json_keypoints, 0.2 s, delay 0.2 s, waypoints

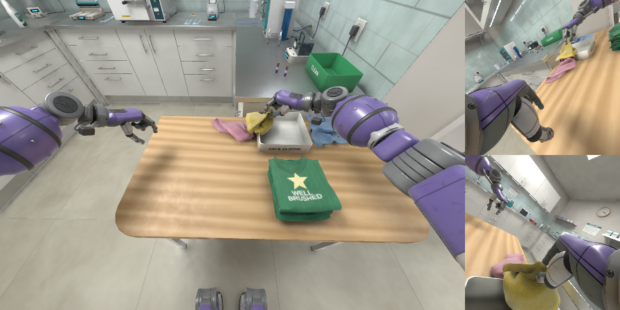R 681 -149 921, 28 44 -85, 45 72 53, 0, tips 16 39 123, 16 59 125, 7 45 63, -10 43 56. L 573 311 905, 7 -18 -98, -76 63 -17, 27, tips 15 -17 125, 15 -76 126, 6 -43 74, -10 -40 66. Base. Head 0 52. Camera 161 0 1309, 62 0 -78, 0 -100 0
{"right": {"points": [647.3, -202.0, 1022.8, 676.9, -156.0, 915.6, 685.9, -141.5, 926.1], "thumb": [15.7, 38.6, 123.2], "index": [16.4, 59.2, 125.0], "middle": [6.6, 45.3, 62.6], "ring": [-10.2, 43.4, 55.6]}, "left": {"points": [563.7, 332.1, 1023.1, 554.8, 325.6, 901.2, 590.6, 295.7, 909.4], "thumb": [15.2, -17.4, 124.6], "index": [15.3, -76.3, 125.6], "middle": [6.5, -43.2, 74.4], "ring": [-9.8, -40.1, 65.8]}, "base": [0.0, 0.0, 0.000], "head": [-0.002, 0.902]}

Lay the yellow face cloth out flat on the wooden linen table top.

{"right": {"points": [641.3, -226.6, 1004.5, 669.1, -186.2, 894.5, 679.0, -171.7, 904.1], "thumb": [17.3, 53.6, 116.9], "index": [18.8, 41.8, 118.4], "middle": [6.5, 44.5, 63.3], "ring": [-10.2, 43.5, 55.7]}, "left": {"points": [563.7, 332.0, 1023.0, 554.9, 325.4, 901.2, 590.5, 295.7, 909.4], "thumb": [15.4, -17.2, 124.6], "index": [15.3, -76.1, 125.6], "middle": [6.3, -43.3, 73.6], "ring": [-9.8, -40.1, 65.9]}, "base": [-0.1, 0.2, 0.000]}
